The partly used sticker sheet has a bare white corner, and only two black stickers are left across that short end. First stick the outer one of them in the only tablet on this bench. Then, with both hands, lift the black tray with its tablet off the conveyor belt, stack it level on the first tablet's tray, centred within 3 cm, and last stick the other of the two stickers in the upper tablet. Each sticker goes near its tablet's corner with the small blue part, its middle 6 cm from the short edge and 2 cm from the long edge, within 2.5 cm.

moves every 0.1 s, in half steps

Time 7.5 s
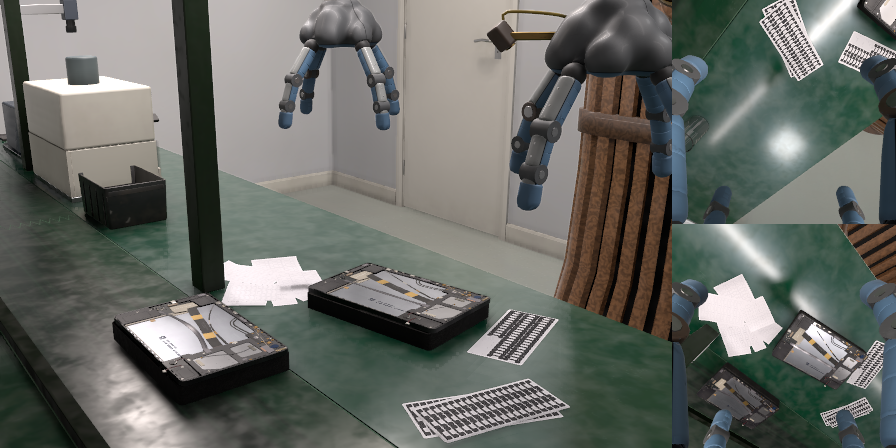C517 R500548561500600500557500418195t500390679i609500679m500609679r391500679e522485663 L566548438500600500443500582195t500610679i610500679m500390679r390500679e633506514

R502498500 L502498500
Li503500499r497500499
Li513500495r487500495
Li523500489r477500489
Li529500483r471500483
Li523500484r477500484
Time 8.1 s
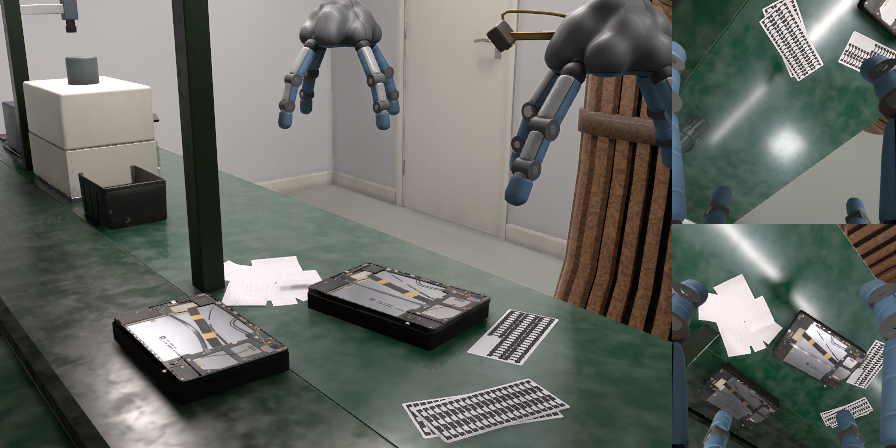C517 R500548561500600500557500418195t500390679i609500679m500609679r391500679e522485663 L566548438500600500443500582195t500610679i632500668m500390679r368500668e633506514

Li512500490r488500490
Li505500495r495500495
Li505500496r495500496
Li505500495m500501500r495500495
R502498504t500506500i494500500m500494500r506500500 L502500506500510500500t500494500m500506500
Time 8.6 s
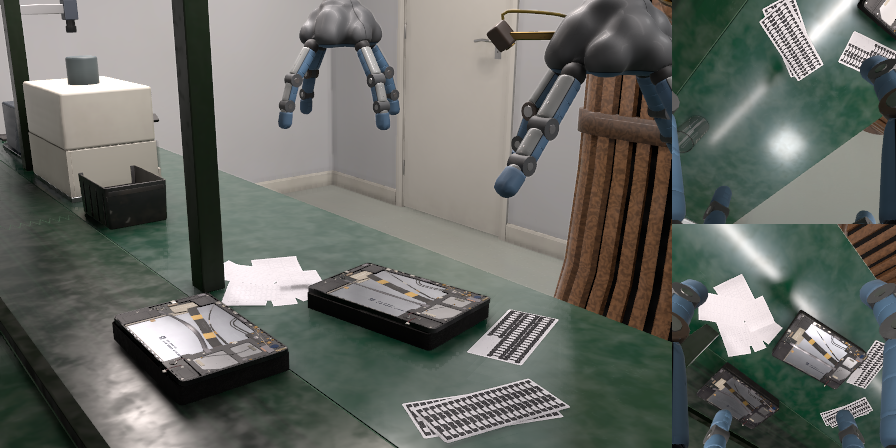C517 R500548561500600500557500418195t500390679i609500679m500609679r391500679e522485663 L566548438500600500443500582195t500610679i642500661m500391679r358500661e633506514

R498496506t500512500i489500500m500489500r511500500 L499500514500524500500t500488500m500512500
R494494508t500511500i489500500m500489500r511500500 L497500524500540500500t500488500m500511500
R492492508t500508500i489500500m500489500r511500500 L495500530500556500500t500491500m500511500
R490490510t500505500i489500500m500489500r511500500 L493500532500564500500t500494500m500511500
R488490509t500505500i489500500m500489500r511500500 L492500534500564500500t500495500m500511500
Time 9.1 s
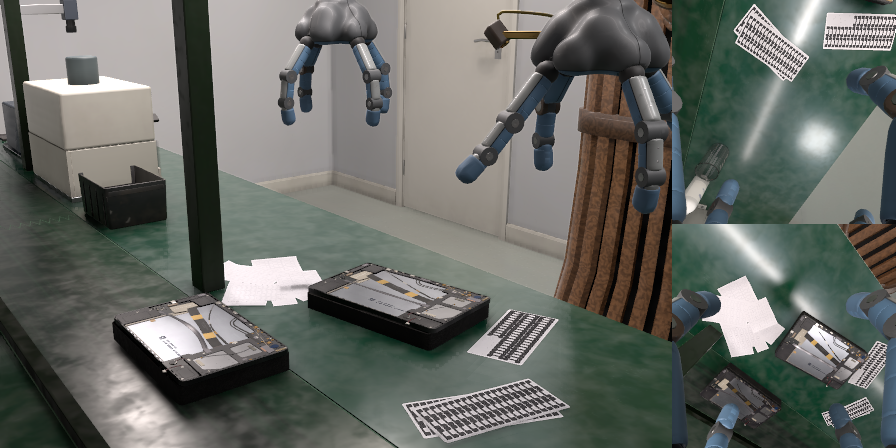C517 R498547563500600500557500418168t500405679i592500679m500592679r408500679e521484665 L565549444500600500482500598166t500594679i640500662m500408679r360500662e635507516

R488490509t500506500i489500500m500489500r511500500 L492500534500564500500t500495500m500511500
R488490509t500507500i489500500m500489500r511500500 L492500534502564500500t500493500m500511500
R490490510t500508500i489500500m500489500r511500500 L492500534502564500500t500492500m500511500
R490490508t500508500i489500500m500489500r511500500 L494500534500564500500t500492500m500511500
R490490508t500509500i489500500m500489500r511500500 L494500534500564500500t500492500m500512500
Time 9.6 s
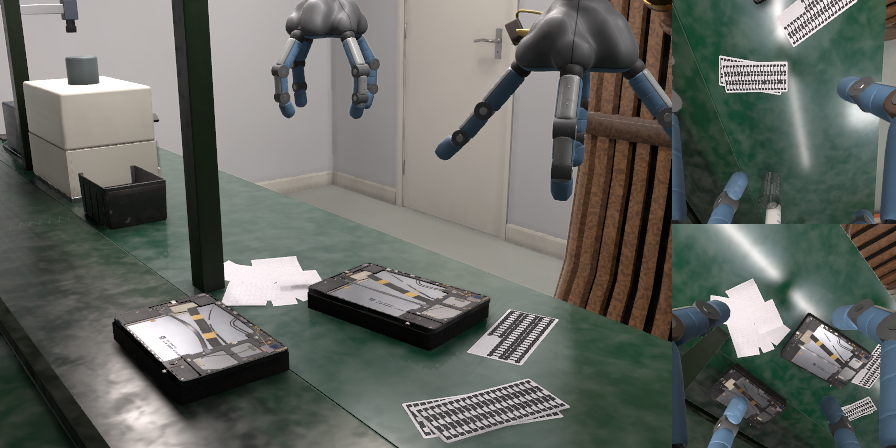C517 R494545565500600500557500418140t500416679i576500679m500576679r425500679e520483666 L562549453500600500542500591139t500583679i640500662m500425679r360500662e638509519

R490490510t500509500i489500500m500489500r511500500 L493500532500564500500t500492500m500512500
R490490510t500509500i488500500m500488500r512500500 L493500532500564500500t500492500m500512500
R490490510t500509500i488500500m500488500r512500500 L492502534502564500500t500492500m500512500
R490490508t500510500i489500500m500489500r511500500 L492502534502564500500t500492500m500512500
R490490508t500511500i494500500m500494500r506500500 L493500532500564500500t500489500m500512500
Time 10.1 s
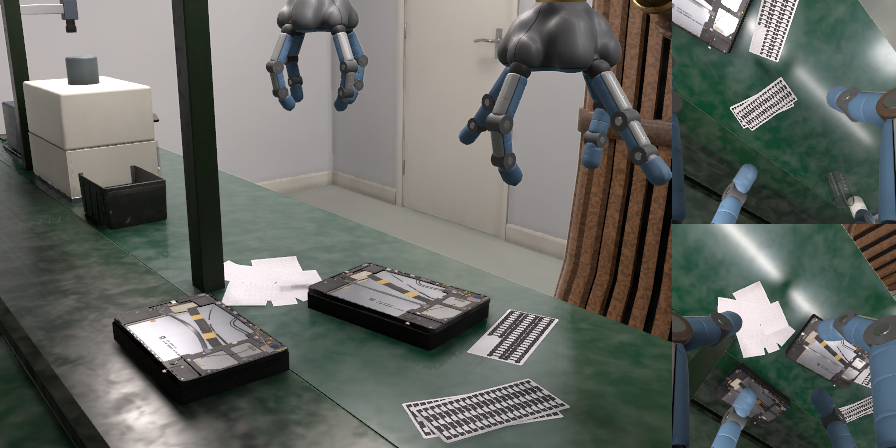C517 R490542568500600500557500418108t500431679i558500679m500558679r442500679e519481668 L559550463500600500587500549108t500570679i640500662m500443679r360500662e640509522

R490490508t500512500i496500500m500496500r504500500 L495500532500564500500t500488500m500513500
R490490510t500501499i497500499m500497499r503500499 L495500532500564500500t500488500m500513500
R490490510t500509498i485500496m500485496r515500496 L492500534500564500500t500487500m500513500
R490490508t500504500i500500499m500500499r500500499 L492500534500564500500t500487500m500513500
R490490508i504500501m500504501r496500501 L493500532502564500500t500487500m500513500
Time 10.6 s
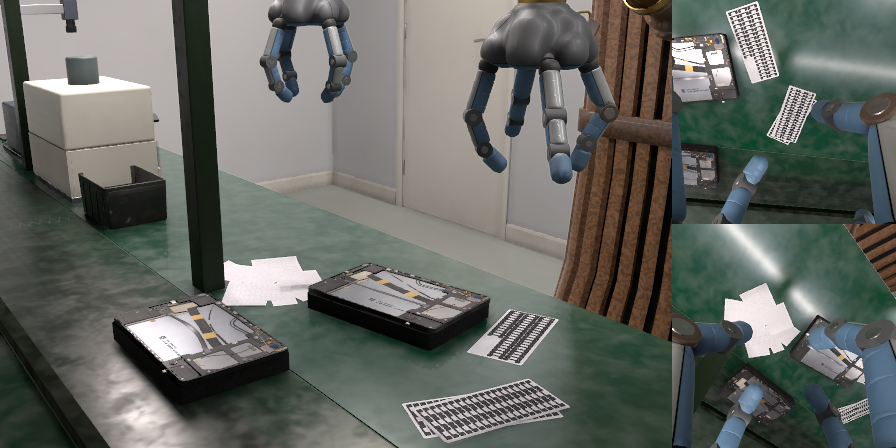C517 R487540570500600500557500418084t500444678i547500677m500547677r453500677e517479669 L557550472500600499599500489068t500550679i640500662m500462679r360500662e641510525

R490490508t500501501 L495500532502564500500t500487499m500513499
R490492508i503500501m500503501r497500501 L495500528500556500500t500487499m500514499
R494492506 L497500520500540502500t500487500m500513500
R498494504 L499500512500522502500t500489500m500511500
L502500504500508500500t500488500m500506499
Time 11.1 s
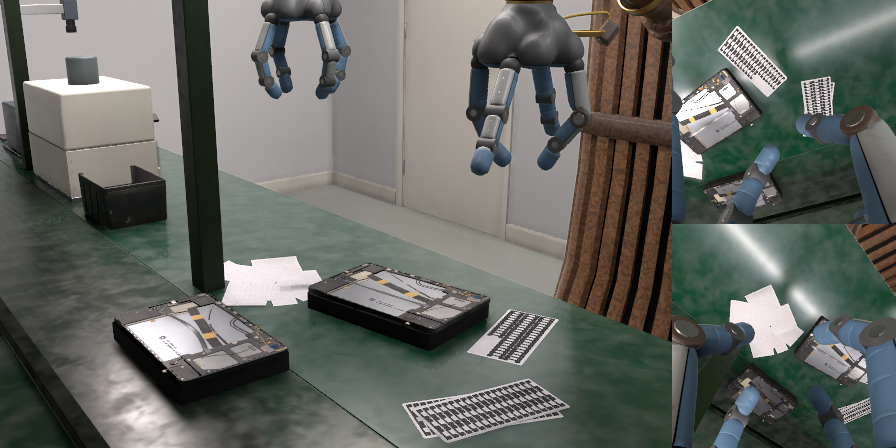C517 R484538572500600500557500418090t500445679i554500679m500554679r446500679e517478670 L555550478500600500585500447029t500530679i640500662m500481680r360500662e642511527

Lt500488500m500504499
Lt500491500
Lt500494496i504500497m500514493r496500497
Lt500498500i506500495m500501500r494500495
L504498500t500495498i504500496m500506497r496500496
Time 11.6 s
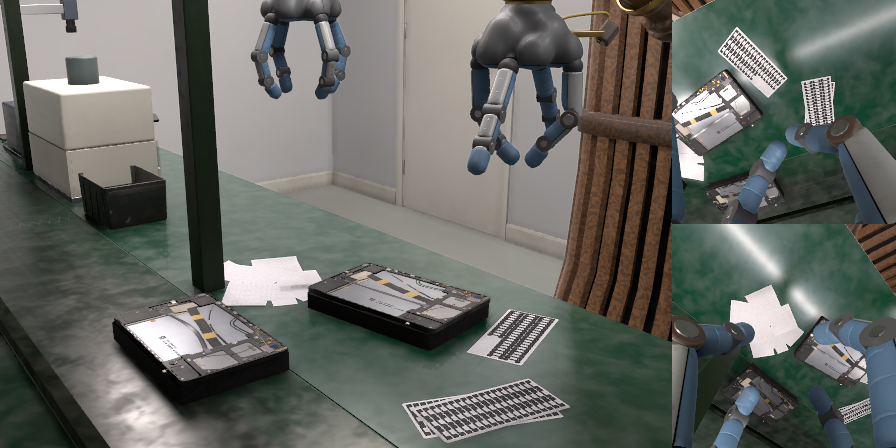C517 R484538572500600500557500418090t500445679i554500679m500554679r446500679e517478670 L555550478500600500585500447006t500517677i643500660m500491676r357500660e642510526

R506496500 L506498500t500486493i499500501m500516489r501500501
L506498498t500500501i501500499m500495502r499500499
R506498498 Lt500501500i500500499m500500501r497500498
Lt500504502i496500503m500495503r501500501
Lt500500501i502500498r498500498
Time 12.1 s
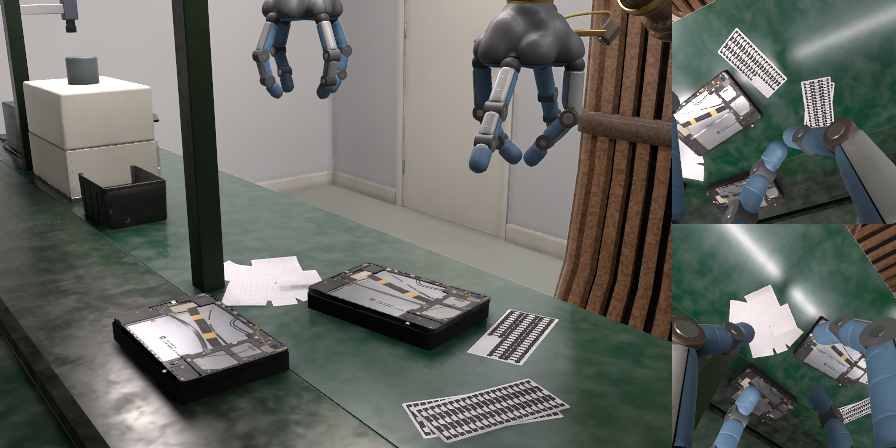C517 R484538572500600500557500418090t500445679i554500679m500554679r446500679e517478670 L555550478500600500585500447002t500513676i640500663m500492676r357500660e642511526

Lt500502502i503500497m500493503
R502504500 L504504500t500501502i508500493
R502512500e496514498 L504514500t500501501m500496502r496500497e496514496
R504524500e496526498 L504526500e496528494
R504532500e496536498 L502534500r498500498e494538496
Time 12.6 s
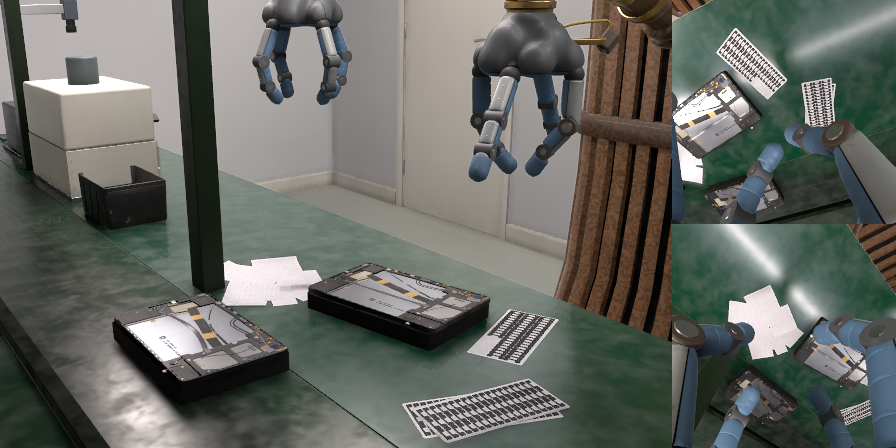C517 R484541572500600500557500418090t500445679i554500679m500554679r446500679e517481670 L555553478500600500585500447010t500515679i643500660m500485679r355500658e643514526

R502540500e498540498 L502540500e496540496
R502548500e500544496 L502550500i503500497e498542498
R504550500e502544496 L504550498e498540498
R504544500e500540496 L504544500e498540498
R502538500e498538498 L504538500e496540498
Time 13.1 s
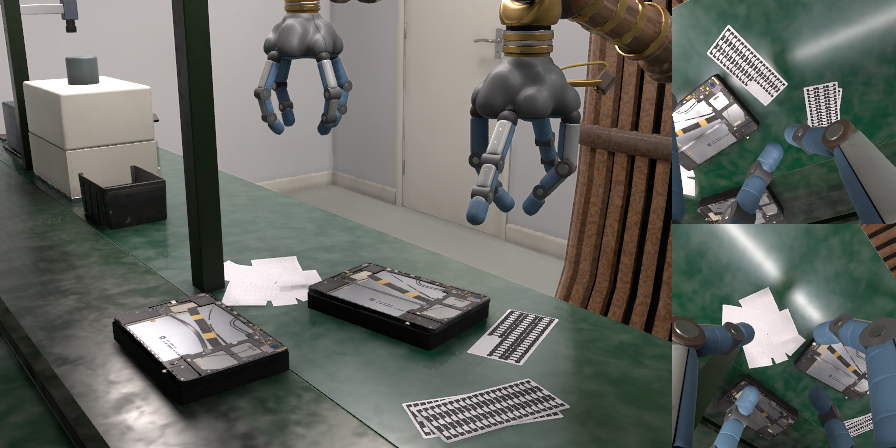C517 R484554572500600500557500418090t500445679i554500679m500554679r446500679e517493670 L555566478500600500585500447010t500515679i643500660m500485679r354500658e643525527

R502538500e496540496 L502538500e496540498
R502536498e496540496 L502538500e496540496
R504538498e498540496 L502540498e496540496
R504536500e498540498 L504538500e496540496
R504538500e498540498 L504540500e496540498
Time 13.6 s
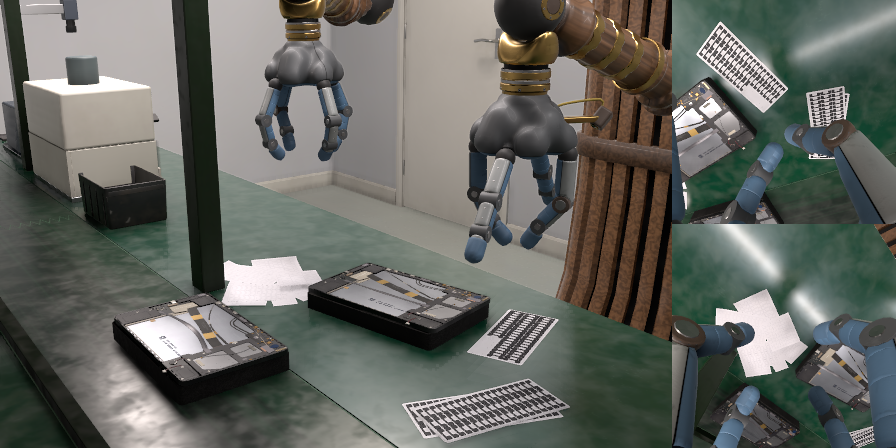C517 R484565572500600500557500418090t500445679i554500679m500554679r446500679e517504670 L555577478500600500585500447010t500515679i643500660m500485679r354500658e643536527

R502538500e496538498 L504538500e496540498
R502540500e498540496 L502540500e496540496
R502540500e498542496 L502540498e496540496
R502540498e498542496 L502542500e496540496
R502538500e498540498 L502540500e496540498
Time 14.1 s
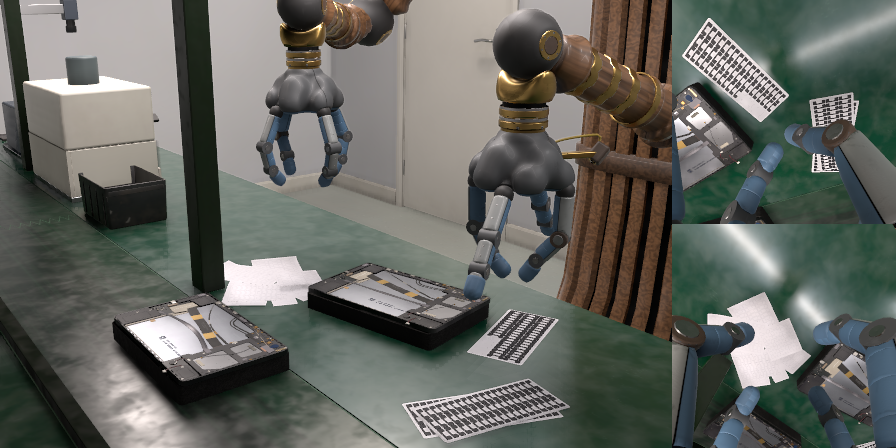C517 R484577572500600500557500418090t500445679i554500679m500554679r446500679e517515670 L555589478500600500585500447010t500515679i643500660m500485679r354500658e643547527

R504538500e498540498 L504538500e496540498
R504536500e496540498 L502536500e496540496
R502538500e498540496 L502540500e496540496
R502538500e498540496 L502540500e496540496
R502538498e498540498 L504538500e496540498
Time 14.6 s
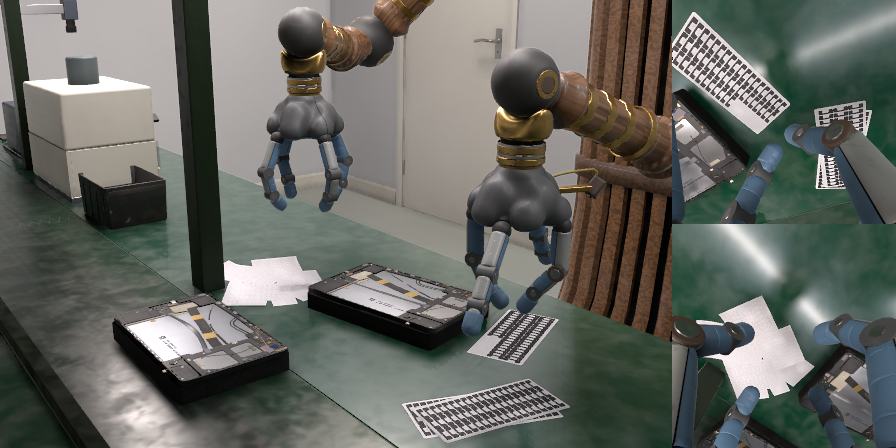C517 R484588572500600500557500418090t500445679i554500679m500554679r446500679e517527670 L555600478500600500585500447010t500515679i643500660m500485679r354500658e643559527

R502536498e496538498 L502536498e496540496
R504532500e496538498 L502532500e494540496
R504522500e496532498 L504524500e494534496
R502512500e496518498 L502512500e496520496
L502504498
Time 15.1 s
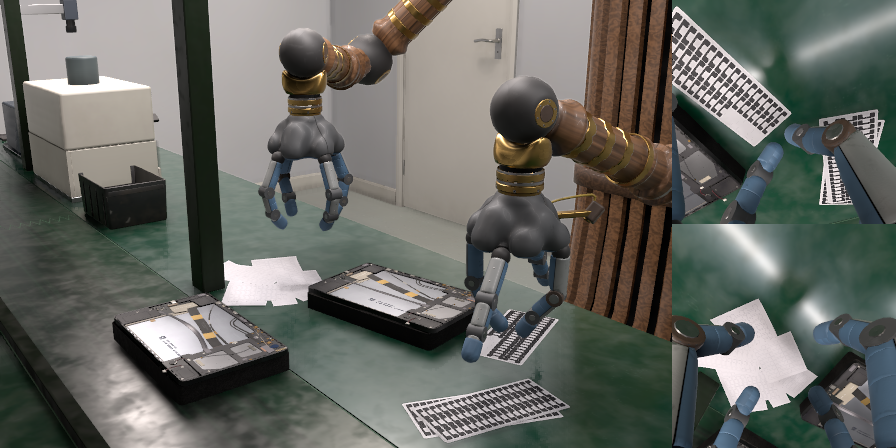C517 R484595572500600500557500418090t500445679i554500679m500554679r446500679e516535670 L555607478500600500585500447010t500515679i643500660m500485679r354500658e642568526

hold
hold
hold
L504510504
L504520506
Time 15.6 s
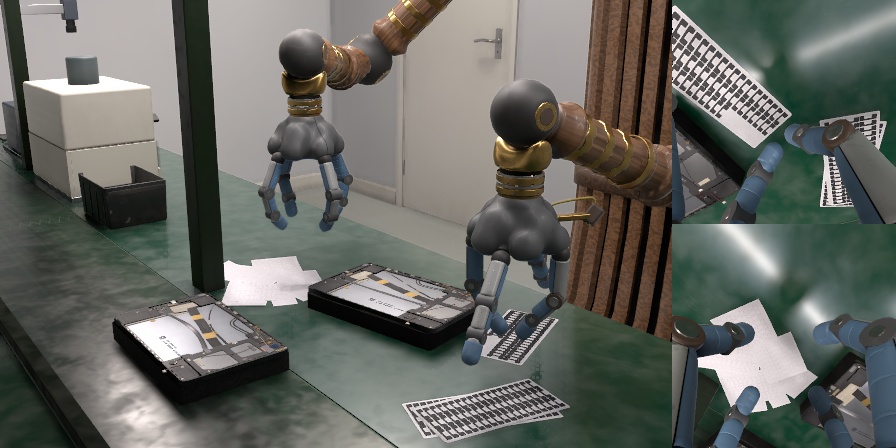C517 R484595572500600500557500418090t500445679i554500679m500554679r446500679e516535670 L555609479500600500585500447010t500515679i643500660m500485679r354500658e643568527

L504530508
L506536506502502502500
L504532504
L502522500500500500500
L502512500
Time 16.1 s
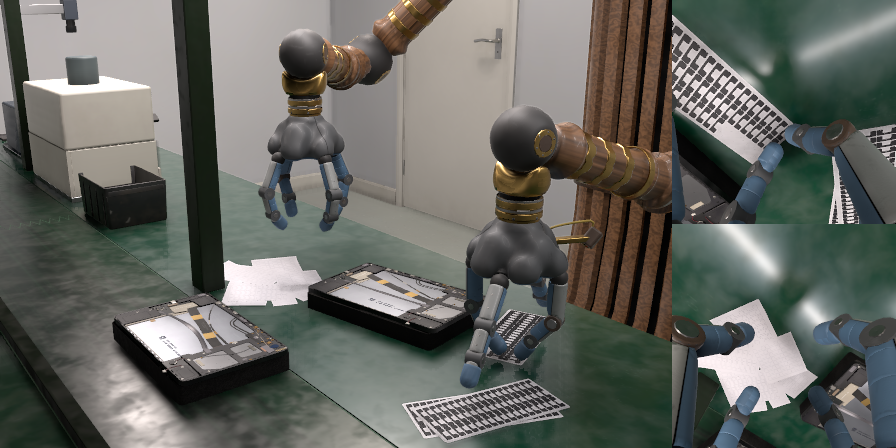C517 R484595572500600500557500418090t500445679i554500679m500554679r446500679e516535670 L556616480500600501584500447010t500515679i643500660m500485679r354500658e645569529

hold
hold
hold
L502502500
L502506498
L504508498500498502500
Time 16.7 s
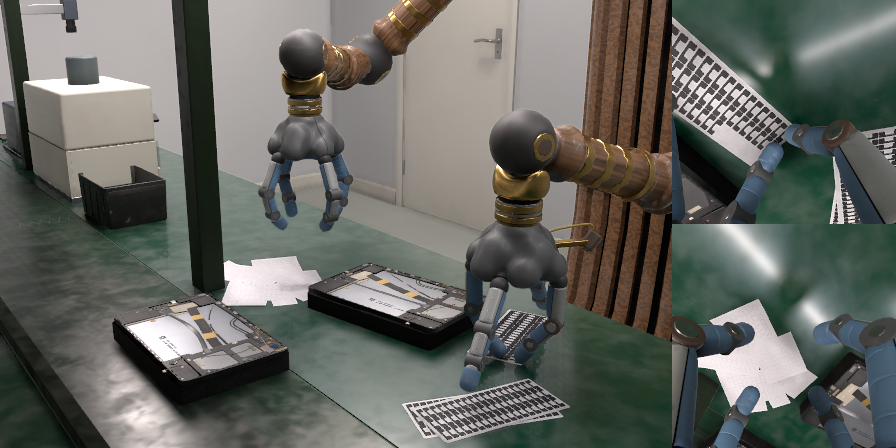C517 R484596572500600500557500418090t500445679i554500679m500554679r446500679e516535670 L556618480500600500585500447010t500515679i643500660m500485679r354500658e645569529

L504508500
L504508500500500500500
L504510500
L504508500
Lm500499501
L504508500
hold
Lt500501501
Lm500498502
hold
Lt500499500i502500498m500501500
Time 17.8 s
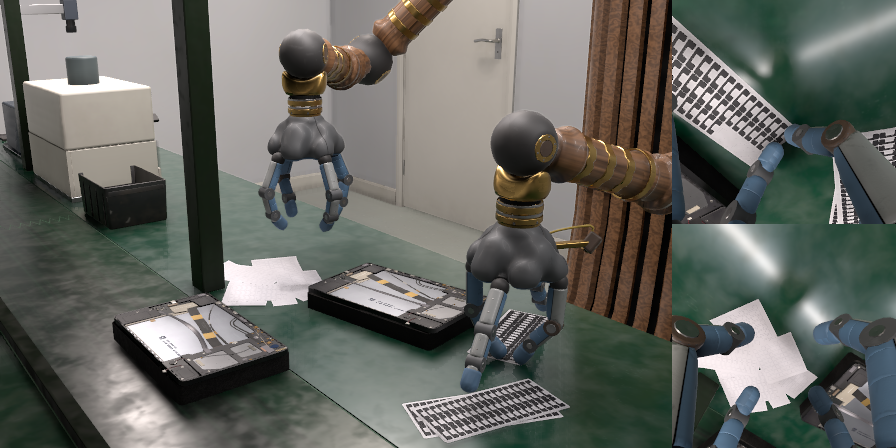C517 R484596572500600500557500418090t500445679i554500679m500554679r446500679e516535670 L555618480499600500585501447009t500514679i643500660m500486678r354500658e645569529

Lt500496498i501500499m500505497r503500503
L504510500t500494497i496500503m500508496r507500506
Li493500506r507500506
Lt500496498i492500506r508500506
Li494500504r508500506
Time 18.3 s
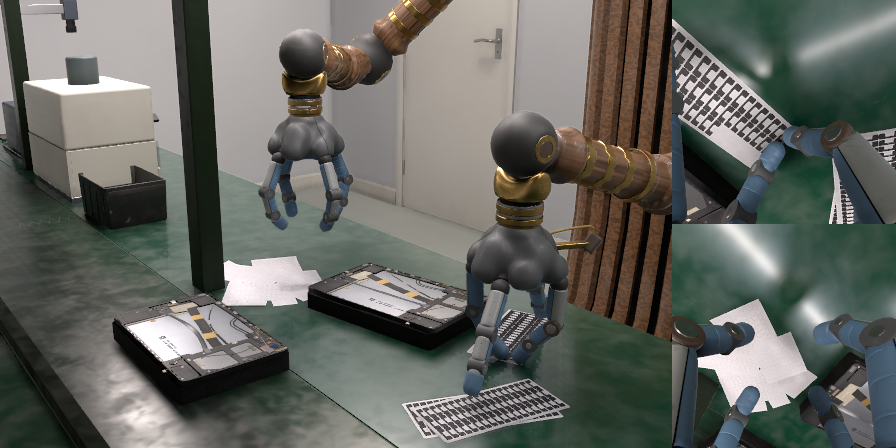C517 R484596572500600500557500418090t500445679i554500679m500554679r446500679e516535670 L556618479499600500585501447004t500512678i634500668m500488677r363500665e645569529

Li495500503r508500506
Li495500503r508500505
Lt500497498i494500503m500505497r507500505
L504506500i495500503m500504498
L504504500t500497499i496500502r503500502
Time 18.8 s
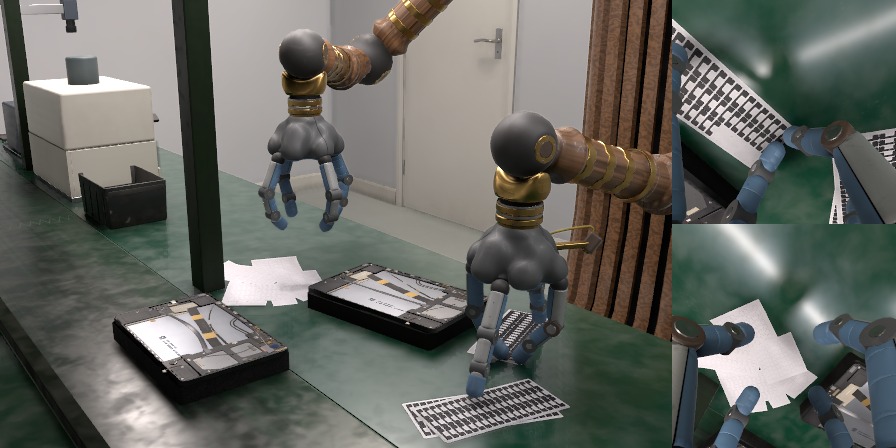C517 R484596572500600500557500418090t500445679i554500679m500554679r446500679e516535670 L556618479499600500585501447005t500512678i625500673m500488677r373500672e645569529

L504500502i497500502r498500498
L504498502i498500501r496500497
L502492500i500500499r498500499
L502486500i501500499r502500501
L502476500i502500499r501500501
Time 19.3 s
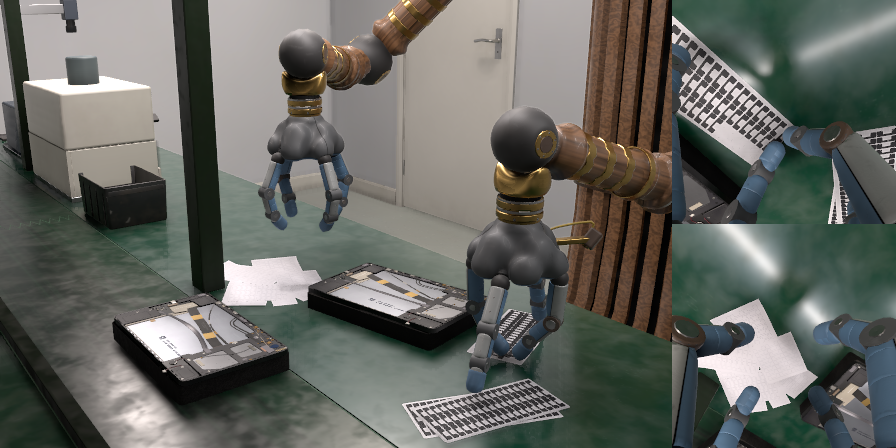C517 R484596572500600500557500418090t500445679i554500679m500554679r446500679e516535670 L556616480499600500585501447004t500512678i624500673m500488677r372500671e645569529

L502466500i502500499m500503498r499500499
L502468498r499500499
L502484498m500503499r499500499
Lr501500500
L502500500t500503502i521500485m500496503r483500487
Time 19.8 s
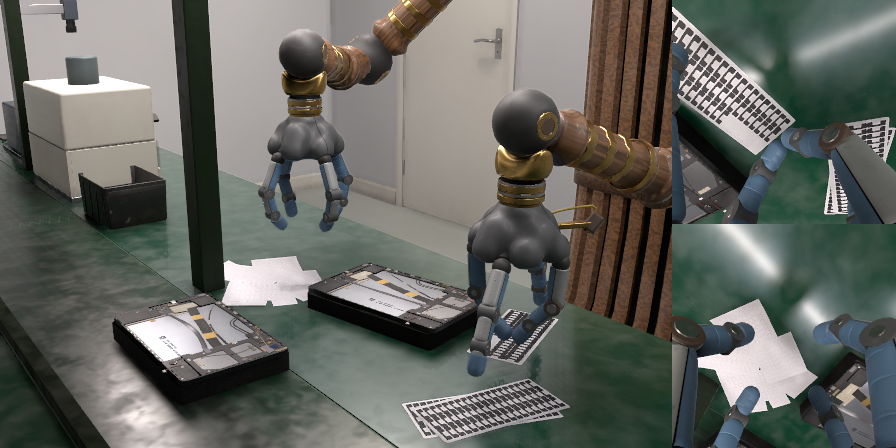C517 R484596572500600500557500418090t500445679i554500679m500554679r446500679e516535670 L556611480499600500585501447000t500510677i626500672m500491676r371500670e644568528

Li516500489r484500488
Li515500489r486500489
Lt500502501i507500495m500498501
Lt500503500m500498500
Lm500498500
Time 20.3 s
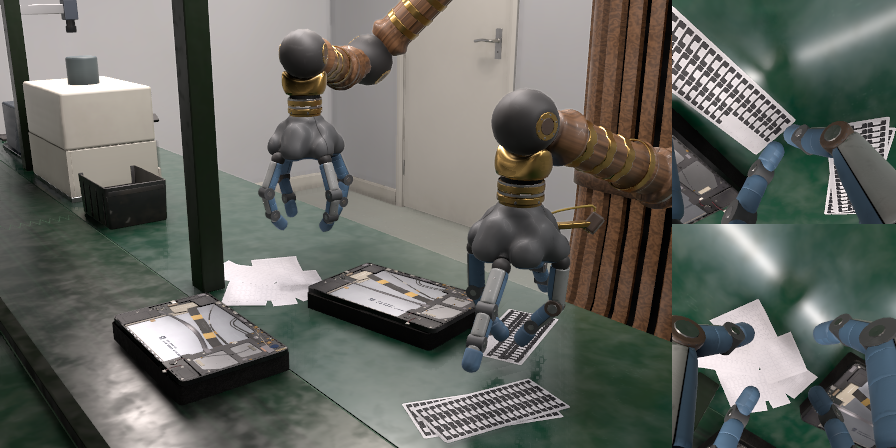C517 R484596572500600500557500418090t500445679i554500679m500554679r446500679e516535670 L556611480499600500585501447008t500514679i646500658m500486679r354500658e644568528

hold
hold
hold
L500510502
L500522504
L502526504
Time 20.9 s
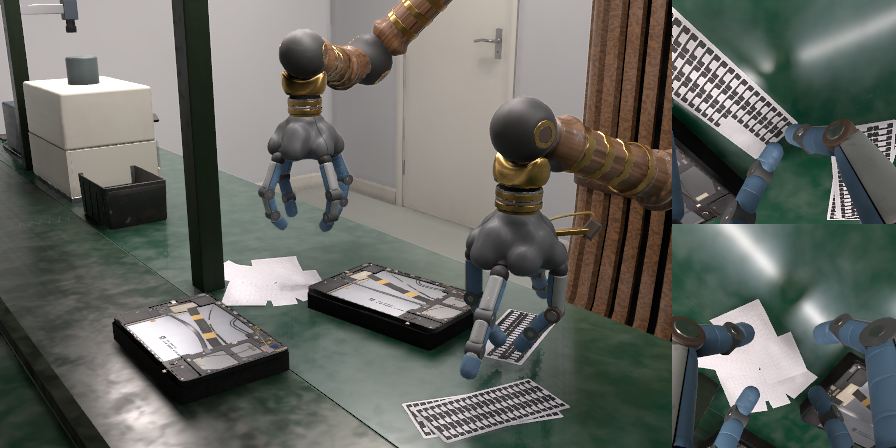C517 R484596572500600500557500418090t500445679i554500679m500554679r446500679e516535670 L555614480500600500585501447010t500515679i645500658m500485679r354500657e644569528

L502522502
L502514500
hold
hold
hold
L502500500498500498500
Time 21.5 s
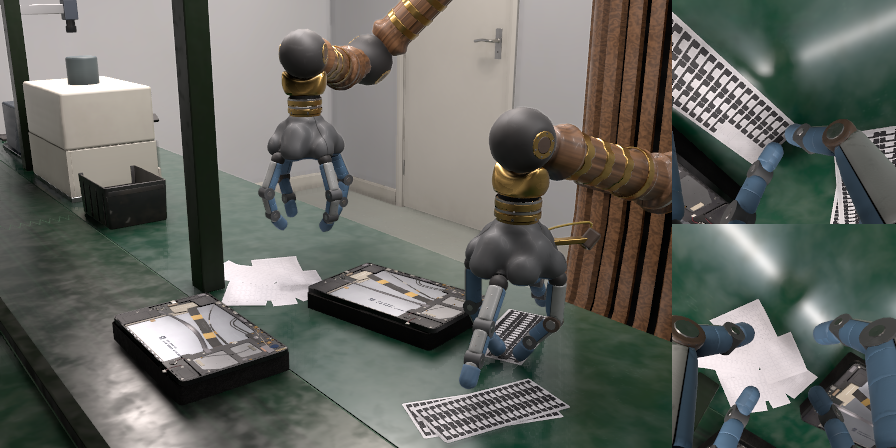C517 R484596572500600500557500418090t500445679i554500679m500554679r446500679e516535670 L555617480500600500585500447010t500515679i645500658m500485679r354500657e645569529

L502504500
L502506500
hold
L502504500
hold
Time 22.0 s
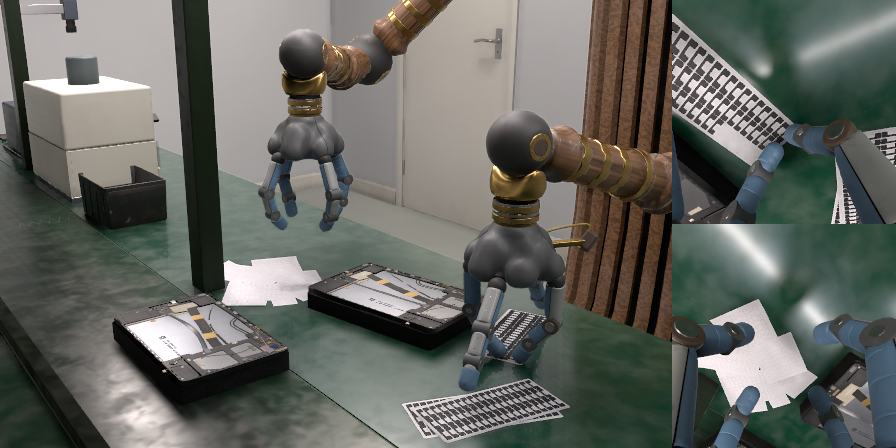C517 R484596572500600500557500418090t500445679i554500679m500554679r446500679e516535670 L555618480500600500585499447009t500515679i645500658m500486678r354500657e645569529

L504506498
Lm499498501
hold
L504506500m499498502
Lm499497502
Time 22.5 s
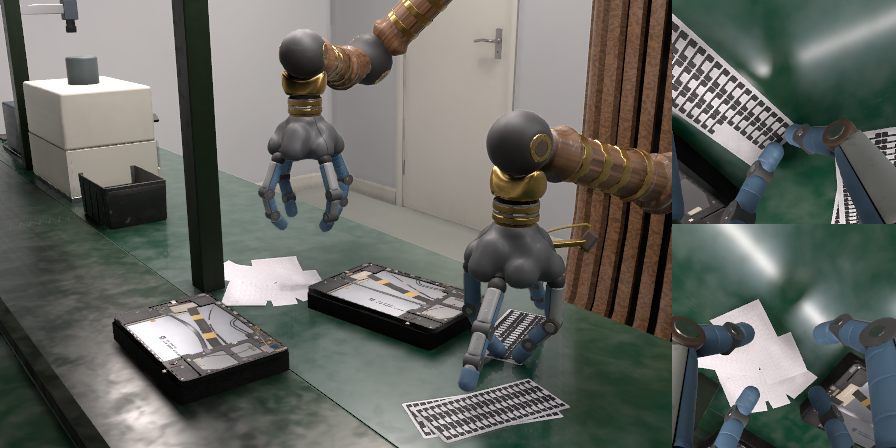C517 R484596572500600500557500418090t500445679i554500679m500554679r446500679e516535670 L555618480500600500585500447009t500515678i645500658m501486678r354500657e645569529

Lt500500501
hold
L504508498502500500500
L506508498504500504500m498496503
hold
L504508500502500504500
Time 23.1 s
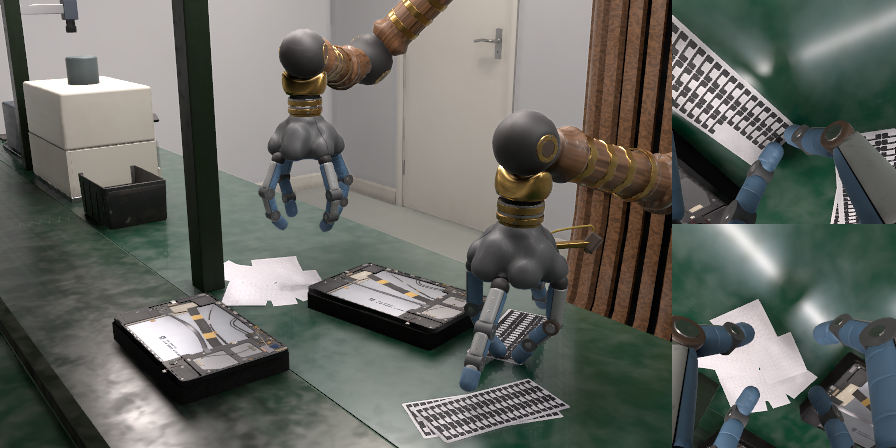C517 R484596572500600500557500418090t500445679i554500679m500554679r446500679e516535670 L555618480498600501585502447008t500514679i645500658m500486679r354500657e646569529

Lt500502501
L504508500500500500500
Lm498496502
hold
Lt500503501
Lt500499499m499502499r500500501
Lt500495498i498500502m500507497r505500504
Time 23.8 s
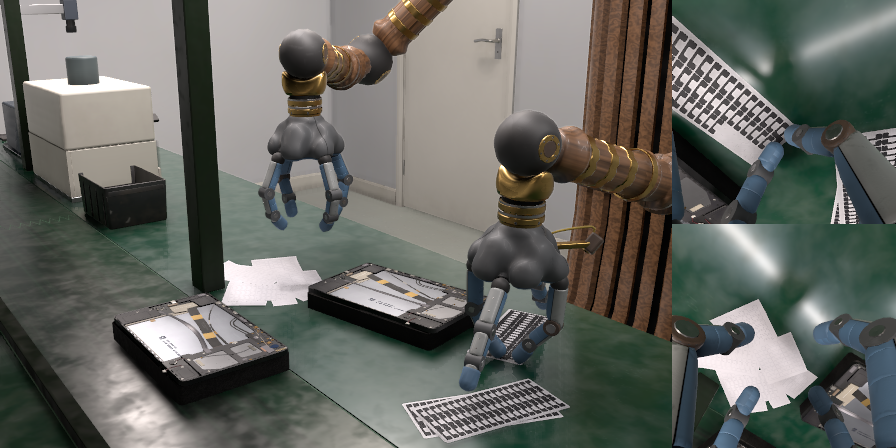C517 R484596572500600500557500418090t500445679i554500679m500554679r446500679e516535670 L555618480497600501585503447008t500514679i645500658m500486679r354500657e646569530

Lt500493497i493500506m500509495r507500506
L502508500i490500508r511500509
Li490500508r507500505
Li492500506m500504498r505500503
Li493500505r502500501
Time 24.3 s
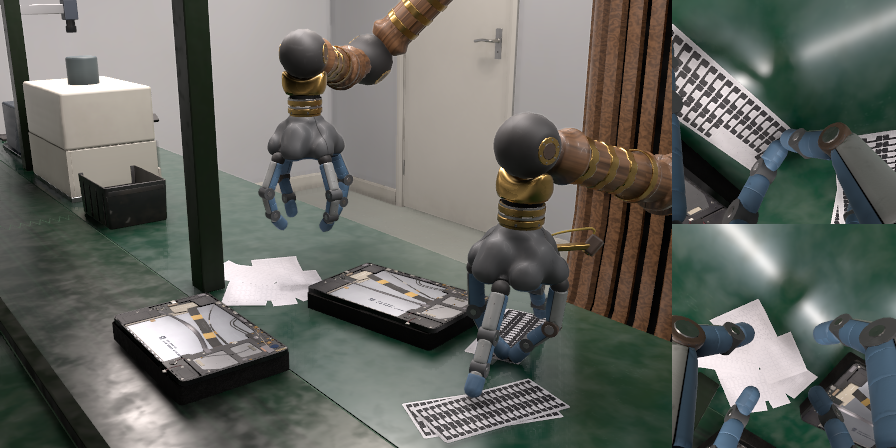C517 R484596572500600500557500418090t500445679i554500679m500554679r446500679e516535670 L556618480498600501585502447000t500508676i634500668m500492676r371500671e646569530

Lt500499500i496500503m500503499r499500499
Lt500505503i514500488m500495503r480500485
L502502500r477500482
Lt500506504i513500489r481500485
L504500500t500506504i510500491r492500493
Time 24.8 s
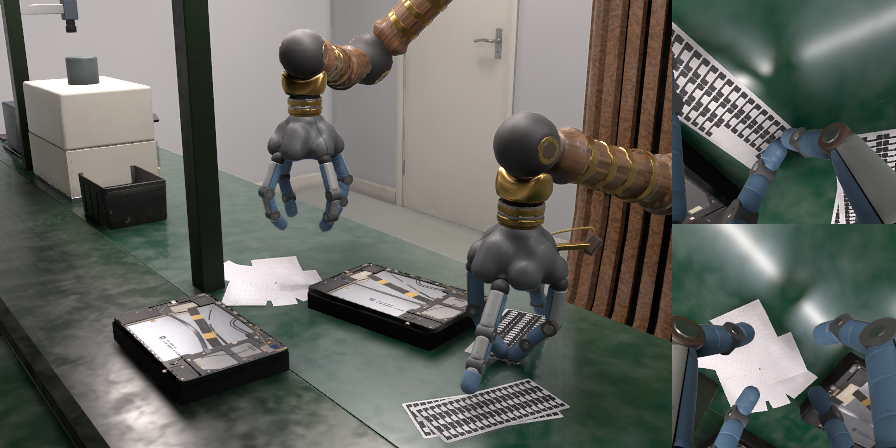C517 R484596572500600500557500418090t500445679i554500679m500554679r446500679e516535670 L555618480498600501585503447000t500510677i640500663m500491677r356500660e646569530

L504498500t500507504m500495503
L504494500i505500496
L504488498t500506503
L502476498i502500498m499500500
L502466500t500498499m500501500
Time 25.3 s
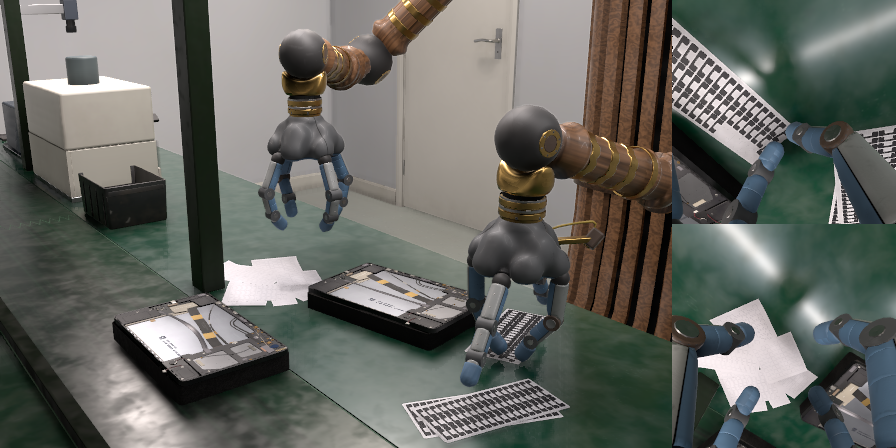C517 R484596572500600500557500418090t500445679i554500679m500554679r446500679e516535670 L556615480498600501585503447011t500517681i646500657m500486679r354500657e646569529

L502470500t500496498
L502484500
hold
hold
Lt500502499m500498499
hold
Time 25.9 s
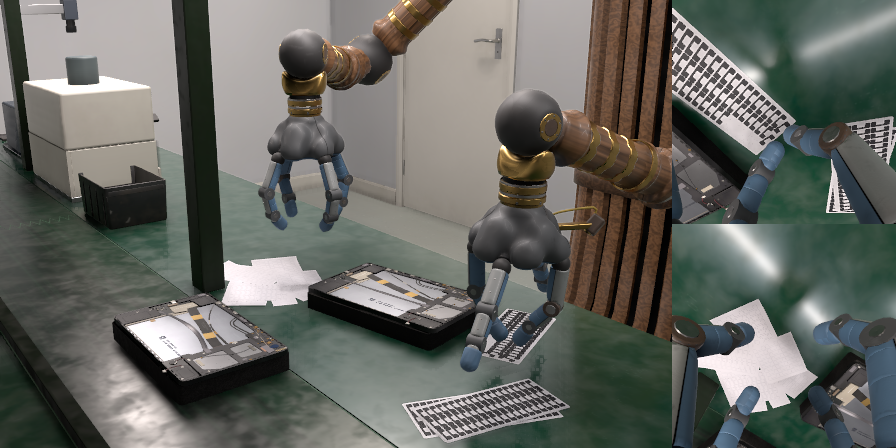C517 R484596572500600500557500418090t500445679i554500679m500554679r446500679e516535670 L555611480498600501585503447007t500513679i646500657m500487679r354500657e645569529

Lt500502500m500498500
hold
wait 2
L500502502500504498500
L496506502498508496500
L494514504496508496500
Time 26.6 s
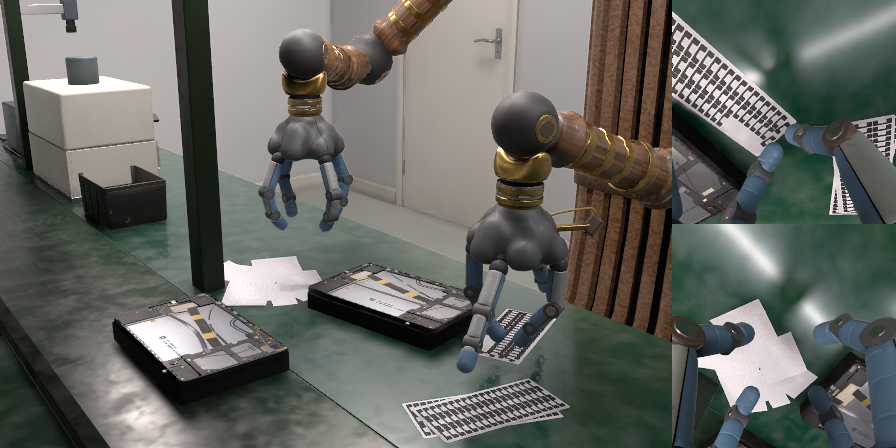C517 R484596572500600500557500418090t500445679i554500679m500554679r446500679e516535670 L555612480499600501583501444011t500515679i646500657m500485679r354500657e644568528

L496522504498508498500
L498522502
L500516500
hold
L504502500
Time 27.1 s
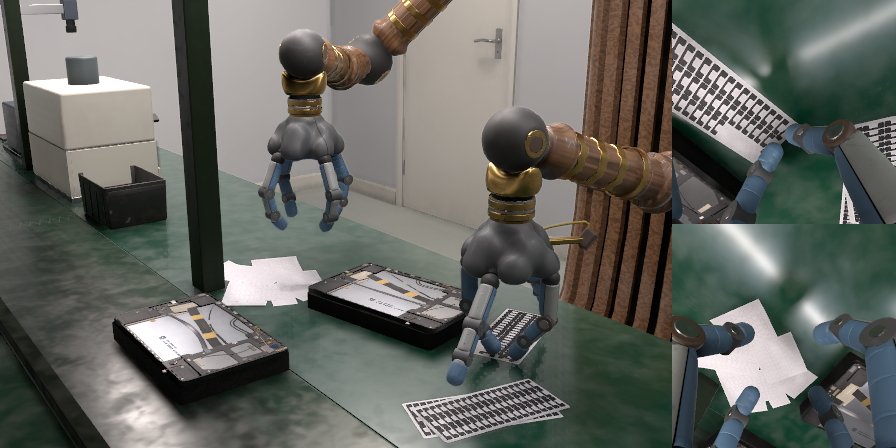C517 R484596572500600500557500418090t500445679i554500679m500554679r446500679e516535670 L554617481501600500581500441011t500515679i646500657m500485679r354500657e644568528

hold
hold
hold
L502502500498500500500
L500504500
L500504500
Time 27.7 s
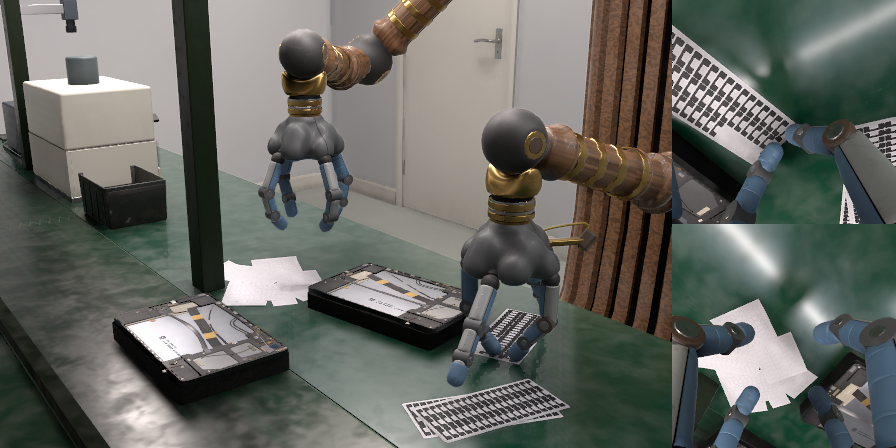C517 R484596572500600500557500418090t500445679i554500679m500554679r446500679e516535670 L554617481501600499581499441011t500515679i646500657m500485679r354500657e644568529

L502502500
L502502500
L502504500
hold
L504504498
hold
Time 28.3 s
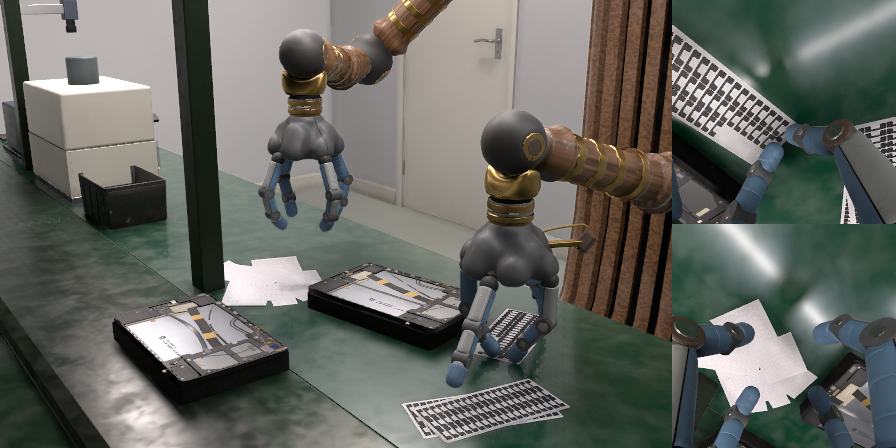C517 R484596572500600500557500418090t500445679i554500679m500554679r446500679e516535670 L554618481500600499581499441010t500515679i646500657m500486679r354500657e644568529

hold
hold
Lt500499499i499500501m500501499r501500500
L502504500t500496498i495500504m500506497r503500502
L502504500t500495497i493500506m500507496r507500506
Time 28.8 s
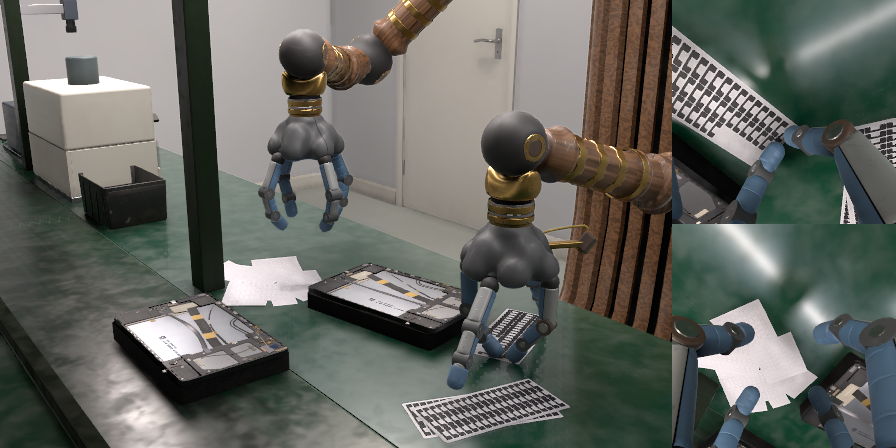C517 R484596572500600500557500418090t500445679i554500679m500554679r446500679e516535670 L554618481501600499581499442005t500513677i643500660m500488677r356500659e644568529

Li492500506r508500506
Li492500506r508500506
Li492500506r508500506
Li492500505r508500505
Li492500505r508500505
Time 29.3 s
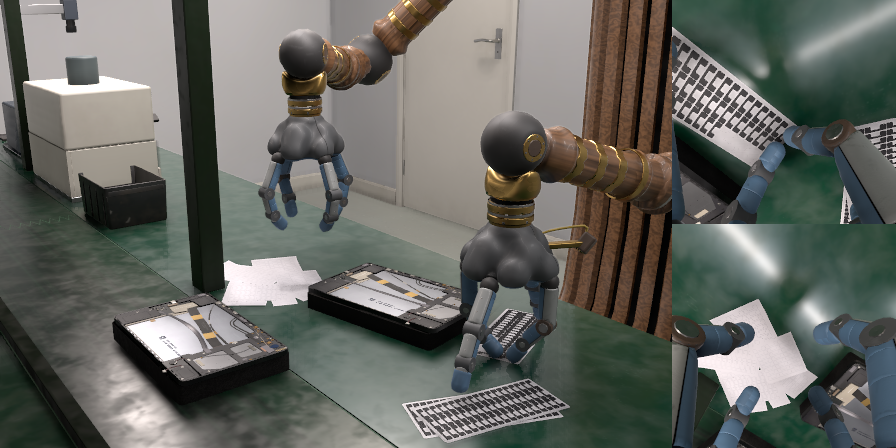C517 R484596572500600500557500418090t500445679i554500679m500554679r446500679e516535670 L554618481501600499581499441005t500513677i631500669m500488677r369500668e644568529

Li492500505r508500505
Lt500497499i492500505m500505498r507500504
Li493500504m500504498r506500504
Li497500502
Lr501500501
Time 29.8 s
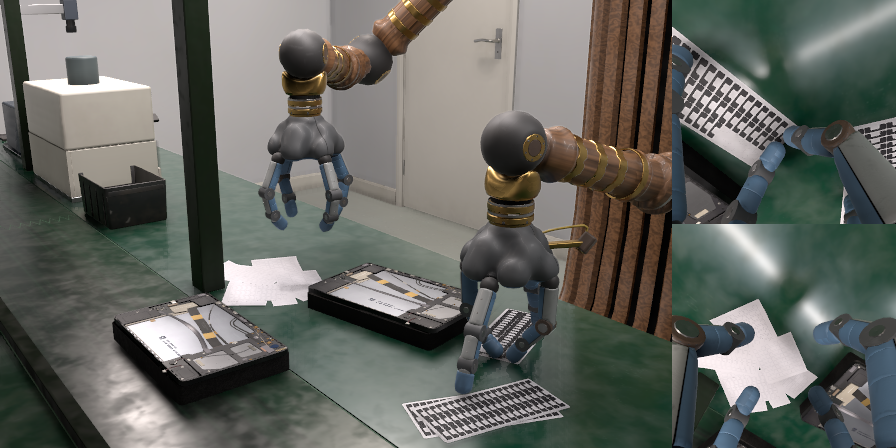C517 R484596572500600500557500418090t500445679i554500679m500554679r446500679e516535670 L554618481501600499581499441005t500513678i622500674m500488677r377500674e644568528

L502500500t500498499i502500499r499500499
L502498500
L502492500i502500498r498500499
L502484500i502500499m500503499r498500499
L502476500i502500499r498500499
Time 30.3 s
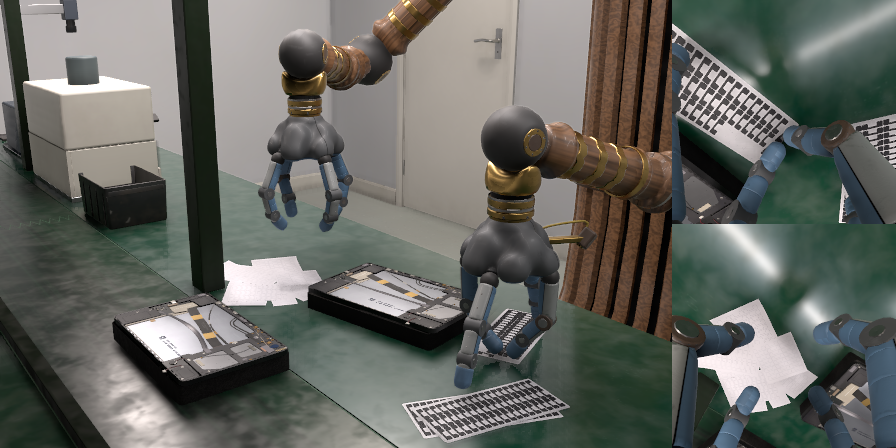C517 R484596572500600500557500418090t500445679i554500679m500554679r446500679e516535670 L554616481501600499581499441005t500513678i625500672m499488677r375500673e644568528

L504466500
L504468500m501503498
hold
hold
Li501500499
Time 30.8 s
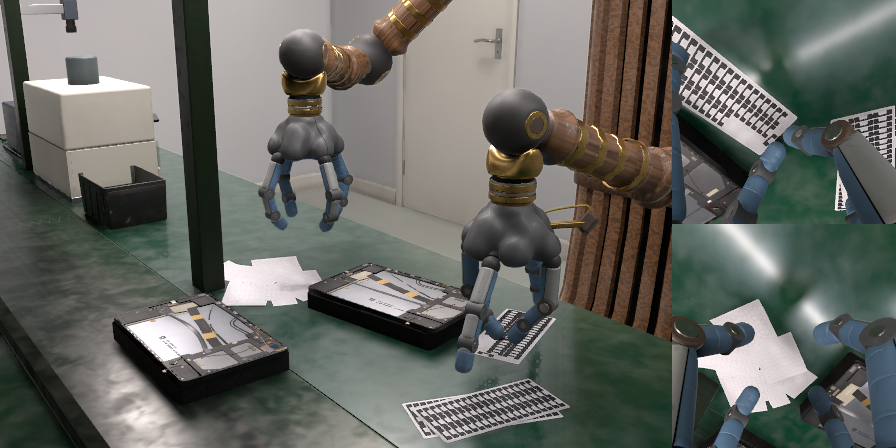C517 R484596572500600500557500418090t500445679i554500679m500554679r446500679e516535670 L554611481501600499581499441005t500513678i626500672m499488677r375500672e643568528

hold
L502488500
L502470500
L502468502
L502480506
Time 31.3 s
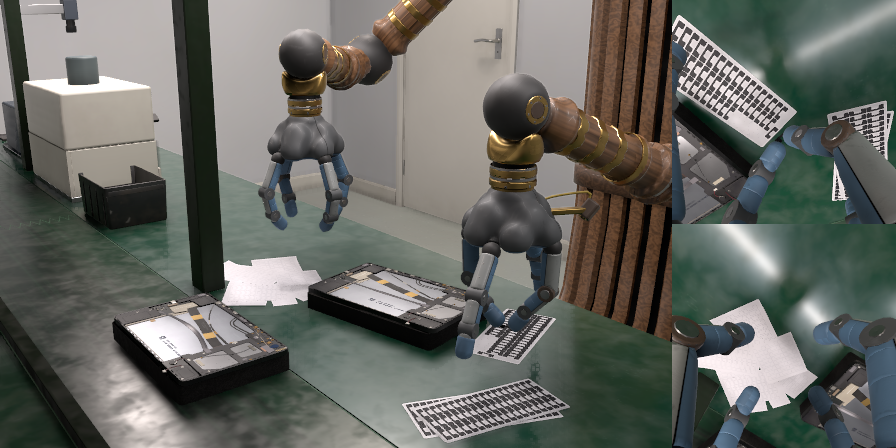C517 R484596572500600500557500418090t500445679i554500679m500554679r446500679e516535670 L554606481500600499581499442005t500513678i626500671m499488677r374500672e642568527

L500490508500502500500
L500494508
L500496508
L498494508
L498492508e499498482
